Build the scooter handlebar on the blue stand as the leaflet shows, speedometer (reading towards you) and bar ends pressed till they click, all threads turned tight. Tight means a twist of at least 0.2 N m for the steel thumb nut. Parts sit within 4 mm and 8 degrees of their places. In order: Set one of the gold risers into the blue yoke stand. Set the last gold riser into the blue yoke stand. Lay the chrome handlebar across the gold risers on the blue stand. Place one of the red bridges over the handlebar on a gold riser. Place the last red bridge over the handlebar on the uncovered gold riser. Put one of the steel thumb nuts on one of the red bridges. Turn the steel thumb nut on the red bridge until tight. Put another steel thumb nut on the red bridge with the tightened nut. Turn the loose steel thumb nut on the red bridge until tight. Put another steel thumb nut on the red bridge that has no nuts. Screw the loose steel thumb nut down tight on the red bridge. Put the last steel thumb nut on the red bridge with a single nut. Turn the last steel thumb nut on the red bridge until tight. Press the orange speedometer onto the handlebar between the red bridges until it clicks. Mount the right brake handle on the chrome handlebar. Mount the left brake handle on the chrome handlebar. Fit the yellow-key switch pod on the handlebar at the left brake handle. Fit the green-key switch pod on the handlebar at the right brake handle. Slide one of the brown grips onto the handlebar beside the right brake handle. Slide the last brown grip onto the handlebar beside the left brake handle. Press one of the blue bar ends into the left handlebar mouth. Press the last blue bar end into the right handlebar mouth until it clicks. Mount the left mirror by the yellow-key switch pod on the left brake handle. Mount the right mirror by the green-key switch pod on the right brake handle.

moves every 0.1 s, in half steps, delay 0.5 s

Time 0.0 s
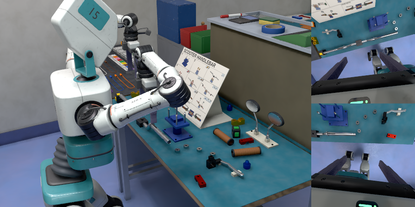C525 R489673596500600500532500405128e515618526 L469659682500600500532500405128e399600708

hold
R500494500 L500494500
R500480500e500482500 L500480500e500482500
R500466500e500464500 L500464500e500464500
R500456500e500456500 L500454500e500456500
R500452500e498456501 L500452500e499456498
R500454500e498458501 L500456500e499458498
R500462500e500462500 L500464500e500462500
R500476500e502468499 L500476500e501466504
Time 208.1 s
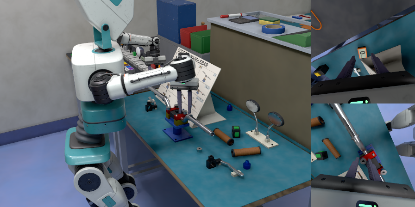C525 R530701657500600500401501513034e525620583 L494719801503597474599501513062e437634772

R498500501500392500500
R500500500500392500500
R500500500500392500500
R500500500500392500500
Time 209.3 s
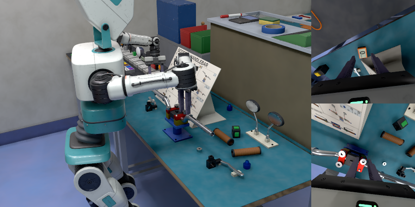C525 R530701657500600499570499429034e526627582 L494719801503597474599501513062e437634772

R500500500500610500500
R500500500500612500500
R498500501500612500500e498486501
R498500501500614500500
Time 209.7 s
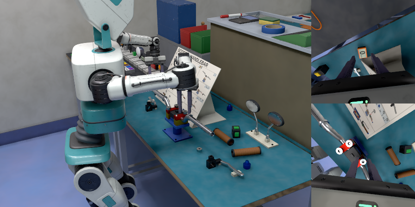C525 R530701657501600500595499468034e526627582 L494719801503597474599501513062e437634772

R498500501502614499500
R499500503502614499500
R499500503502614499500
R499500503502614499500
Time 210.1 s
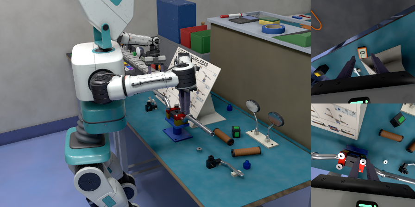C525 R530701656500600499546499411023e526626582 L494719801503597474599501513062e437634772

R501500504502616499500
R503500501500616500500
R503500501499616498500e497482503
R501500502501618497500
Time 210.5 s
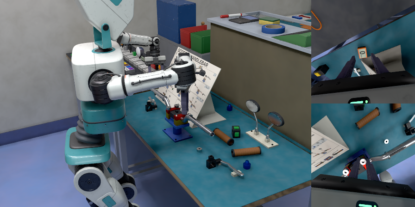C525 R530701656500600499453499412023e525624582 L494719801503597474599501513062e437634772

R501500502501618497500
R502500499500616500500
R499500498500616500500
R500500500499616498500
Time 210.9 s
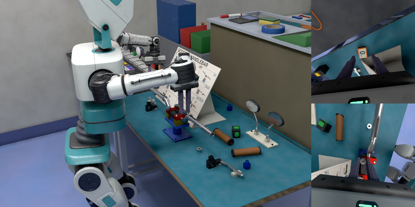C525 R530701656500600499406499467024e525623583 L494719801503597474599501513062e437634772

R500500500500614500500e495480504
R498500501500616500500
R498500501500616500500
R499500503500616500500
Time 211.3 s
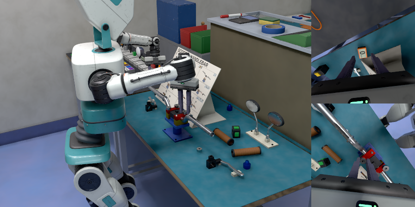C525 R530701657500600500414500551024e525619583 L494719801503597474599501513062e437634772

R501500502499616498500
R501500502499616498500
R501500502502616499500
R501500502502608499500
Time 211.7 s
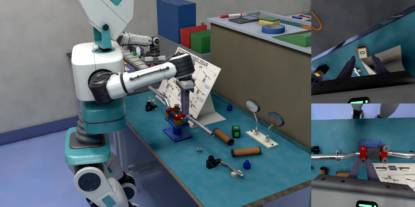C525 R530701656500600499494501600024e524615584 L494719801503597474599501513062e437634772

R503500501500568500500
R503500501500526500500
hold
hold
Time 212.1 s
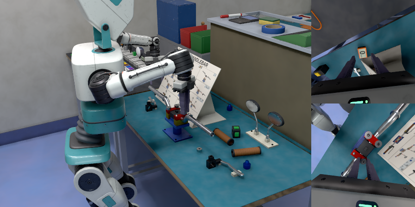C525 R530701656500600499564501577024e523612585 L494719801503597474599501513062e437634772

R503500501501508497500
R503498501501516497500
R503498501502512499500
hold
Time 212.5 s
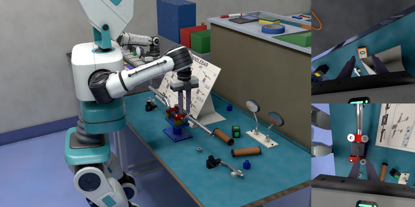C525 R530701656500600499594500535023e522610586 L494719801503597474599501513062e437634772

hold
R503498501499510498500e497492503
R503498503499518498500
hold
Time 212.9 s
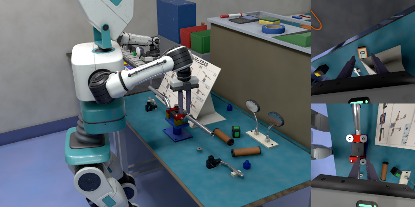C525 R530701656500600500596500529023e522610586 L494719801503597474599501513062e437634772

R504498501502506499500
hold
hold
R500500500500500500500
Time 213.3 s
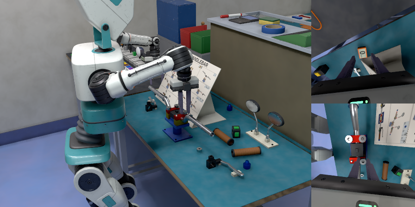C525 R530701656500600500597500524023e522609587 L494719801503597474599501513062e437634772

hold
hold
hold
R500500500500500500511
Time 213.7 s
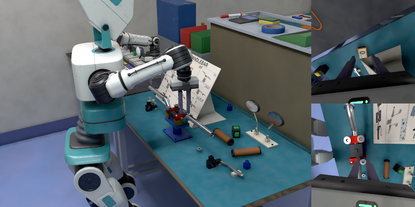C525 R530701657500600500598500520023e522609586 L494719801503597474599501513062e437634772

hold
hold
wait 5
R503500501502456499500
R503500501502410499500
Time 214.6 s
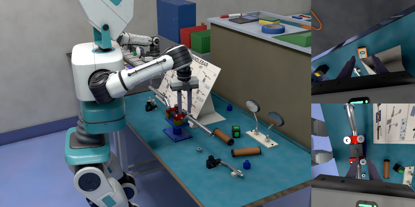C525 R530701657500600500598500520034e522609586 L494719801503597474599501513062e437634772

R502500499499396498500
R502498499499394498500
R500500500500394500500
R500500500500394500500
R500500500499394498500
R500500500499394498500
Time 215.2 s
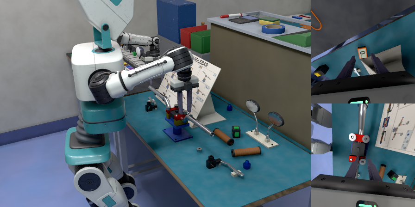C525 R530701657500600501580499559034e523612585 L494719801503597474599501513062e437634772

R500500500500396500500
R502500499500396500500
R501500502500394500500e501506504
R500502500497394499500
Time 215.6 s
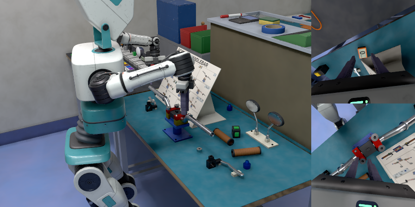C525 R530701657500600501512499599034e524616583 L494719801503597474599501513062e437634772

R500500500499394498500
R498500501500394500500
R500500500500394500500
R500500500500394500466
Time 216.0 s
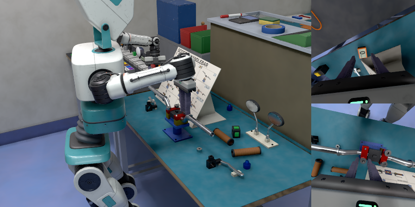C525 R531701657500600501445499584034e525619583 L494719801503597474599501513062e437634772

R500500500500394500500
R500500500499402498500
R500500500500440500500
R506500500500488500500
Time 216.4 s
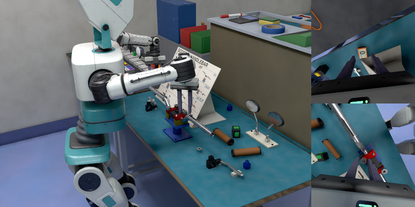C525 R530701657501600501400500507034e525621582 L494719801503597474599501513062e437634772

R504500501500544500500
R504500501500592500500e497486505
R505500503500614500500
R505500503501620497500
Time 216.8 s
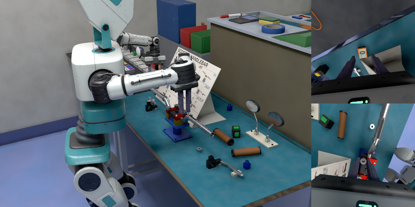C525 R530701657501600501421501438024e525624582 L494719801503597474599500513062e437634772

R505500503501620497500
R504500501502620499500
R502500499500620500500
R502500499500620500500e496480506
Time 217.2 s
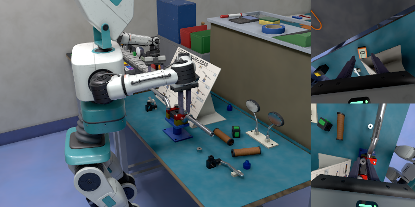C525 R530701656500600500403500475024e525622583 L494719801503597474599501513062e437634772

R501500502500616500500
R500500500500616500500
R498498501500618500500
R497498503500616500500
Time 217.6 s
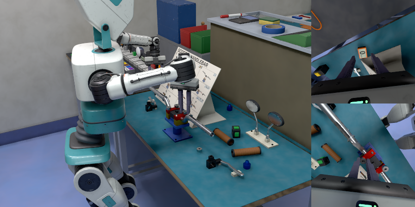C525 R530701657500600501419500558024e525620583 L494719801503597474599501513062e437634772

R499498504502618499500
R499498504502618499500
R499498504503616501500
R502498506502610499500e493478504
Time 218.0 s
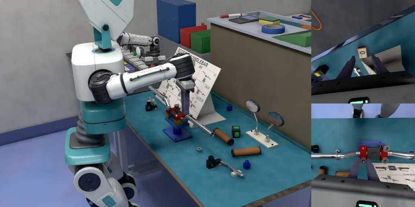C525 R531701656501600500493500600024e524616584 L494719801503597474599501513062e437634772

R504498505502568499500
R503500503502526499500
hold
hold
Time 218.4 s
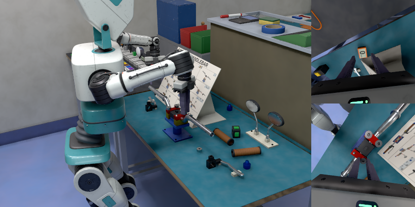C525 R530701656500600499572500570024e523612585 L494719801503597474599501513062e437634772

R505500503501502497514
hold
hold
hold
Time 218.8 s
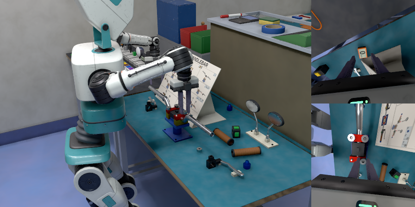C525 R530701656500600500593500536024e522611585 L494719801503597474599501513062e437634772

R500496500500500500500
R498478501
R502460499502496499505
R522456495505482503500
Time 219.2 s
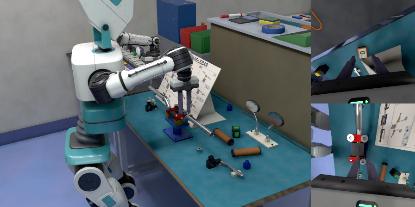C525 R530701657500600500594500535037e522611585 L494719801503597474599501513062e437634772

R543464490508466506500
R553490489513450508500
R554514486515440512500
R551526481513436515500
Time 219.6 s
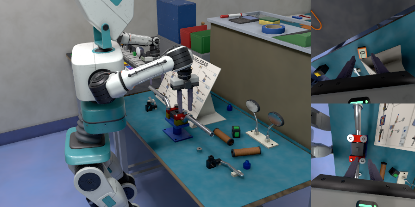C525 R531697657501600501593499536043e522608584 L494719801503597474599501513062e437634772

R543528477513436515500
R535528472511436515500
R531530467509434516500
R525532460508434516500
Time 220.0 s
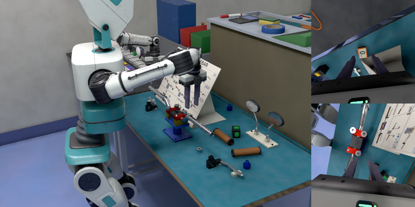C525 R541694654492599508575500566043e524615578 L494719801503597474599501513062e437634772

R518536454506436517500
R511540444502436518500
R503546434500436519500
R493554429497440518500
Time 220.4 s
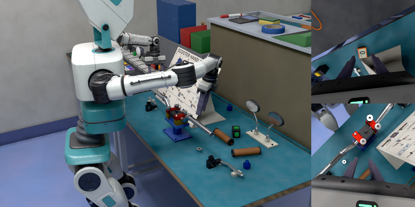C525 R550700648475596509535500594043e526627579 L494719801503597474599501513062e437634772

R485558429496448514500
R486546444497462509500
R489530461497478505500
R494516483499490503500
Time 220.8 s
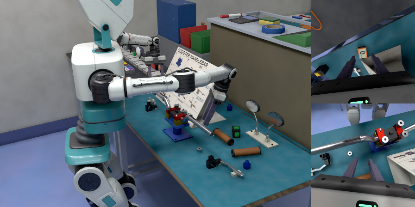C525 R552709635459591495487500599043e525636588 L494719801503597474599501513062e437634772

R498506494498496501500
hold
hold
hold
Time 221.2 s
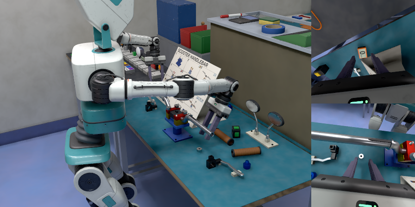C525 R549719623455587480459499591043e525642588 L494719801503597474599501513062e437634772

R492514496
R482532491
R479542486
R479542488500500500500
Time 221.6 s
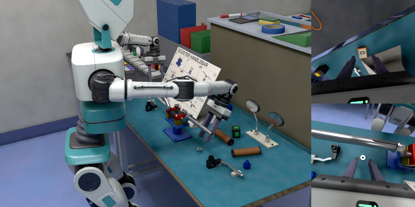C525 R549720622455587479457500590043e525642588 L494719801503597474599501513062e437634772

R482536491
R485526494
R492512496
hold
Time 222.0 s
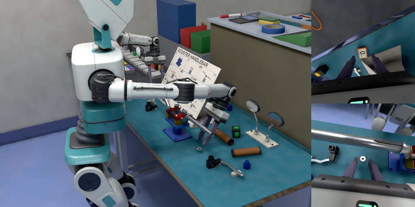C525 R546724621455587479457500590043e525644586 L494719801503597474599501513062e437634772

hold
R500500500500500500460
R500500500500500500460
R500500500500500500460
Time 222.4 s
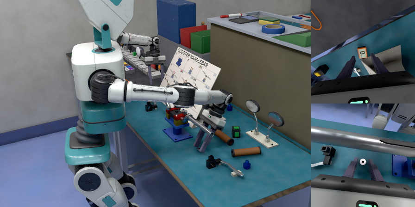C525 R543731619455587479457500590043e525647581 L494719801503597474599501513062e437634772

R500500500500500500470
hold
hold
R500496500
R500480500
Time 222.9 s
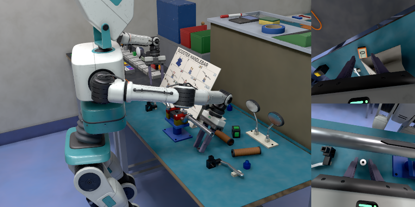C525 R543731619455587479457500590030e525647581 L494719801503597474599501513062e437634772

R500462500
R502454499
R500458500
R500474500
hold
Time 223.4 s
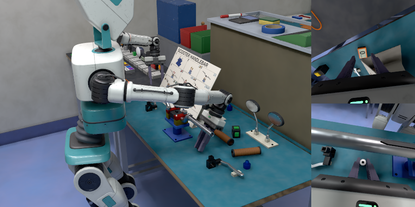C525 R543731619455587479457500590023e525647581 L494719801503597474599501513062e437634772

hold
hold
R509484510500490500500
R521466520500480500500
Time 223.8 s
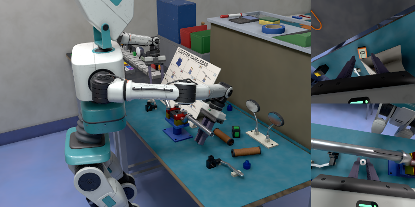C525 R543722619456587479457500590023e526642579 L494719801503597474599501513062e437634772

R533444531500464500500
R537430536500450500500
R532430534497440499500
R523438526497434499500
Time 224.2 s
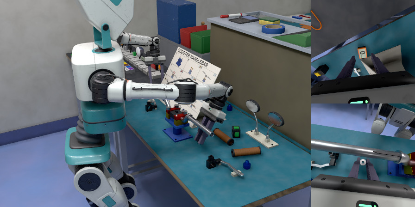C525 R543721619455587478456500590023e526641579 L494719801503597474599501513062e437634772

R513448519500432500500
R503454516501432502500e494446506
R494460515501434502500e494438494
R486464515501434502500e494438487
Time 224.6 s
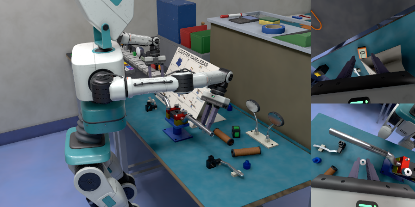C525 R550708626464587466431499572023e525637593 L494719801503597474599501513062e437634772

R480468515500434500500e496448480
R474470517500434500500
R468472519501434502500
R465474522501434502500
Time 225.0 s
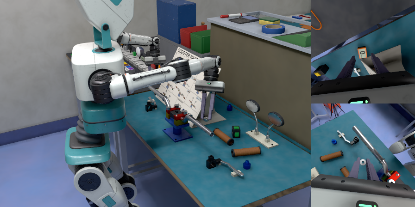C525 R552696630486587452404500527023e522627600 L494719801503597474599501513062e437634772

R460476526501434502500
R455480530498434501500
R452484533498434501500
R451488535501432502500
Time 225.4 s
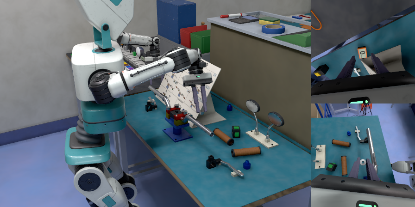C525 R548689634512587452403500476023e521615596 L494719801503597474599501513062e437634772

R447498537501432502500
R445512537501436502500
R447536532500440500500
R452554526500448500500
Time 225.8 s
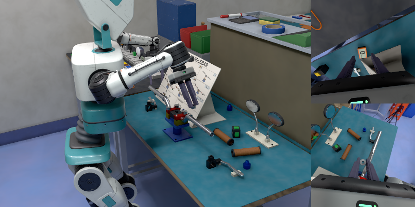C525 R538685640535586464428500431023e520607592 L494719801503597474599501513062e437634772

R468552517501466502500
R485540507501486502500
R496524501
hold
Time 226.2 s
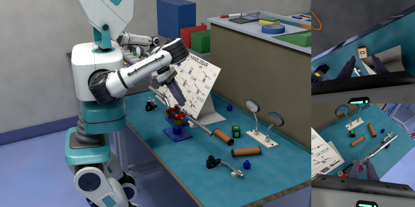C525 R525687649549586488477500403023e519604591 L494719801503597474599501513062e437634772

R500500500500500500500
hold
hold
hold
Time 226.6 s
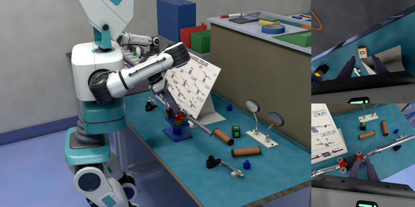C525 R521696651550587497493500400023e520609593 L494719801503597474599501513062e437634772

R502504499
R503506501
R503508501
R500506500
R500506500
R500506500
R500506500
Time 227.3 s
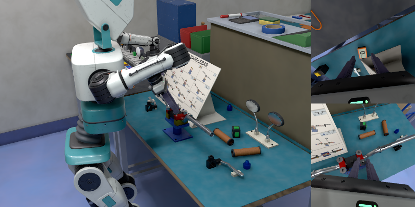C525 R521697651550587497493500400023e520609593 L494719801503597474599501513062e437634772

hold
R500504500
hold
R500500500
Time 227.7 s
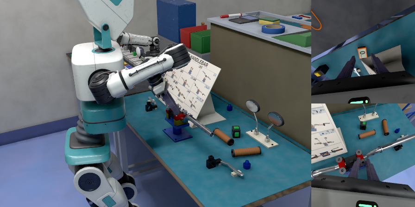C525 R521698651550587496493500400023e521610593 L494719801503597474599501513062e437634772

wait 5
R500500500498506501500
R499500498497532499500
R499502496497558499500
R497502497497568499500
R497502497499570498500
R497502497500570500500
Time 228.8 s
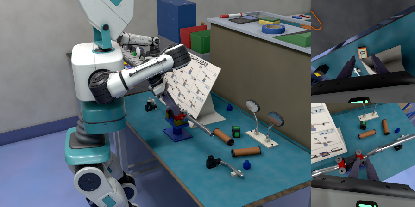C525 R521698651550587497493500400023e521610593 L494719801503597474599501513062e437634772

R497502497500570500500
R495502497500570500500
R495502497501570497500
R495502497501568497500
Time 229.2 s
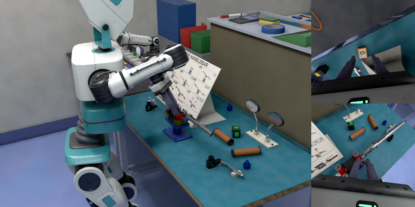C525 R521698650544586474451499413023e518614604 L494719801503597474599501513062e437634772

R493502498500570500500
R493502498500570500500
R494502500501570497500
R494502500501570497500
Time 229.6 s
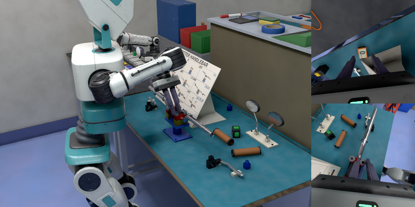C525 R520698650527586457416499446023e517618609 L494719801503597474599501513062e437634772

R494502500502566499514
R494502500500540500500
hold
hold
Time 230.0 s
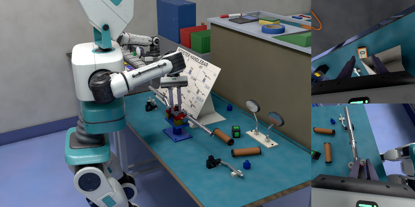C525 R520698650501586449400499497023e517622611 L494719801503597474599501513062e437634772

R502502499501500497500
hold
hold
hold
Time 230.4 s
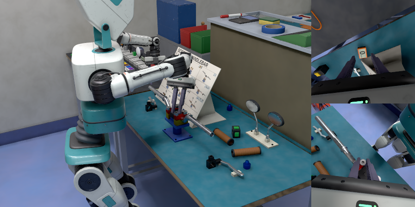C525 R519698650479586454409500541023e519626609 L494719801503597474599501513062e437634772

R502502499510454499500
R506504500522408497500
R507502502527394499500
R505502503527394504500
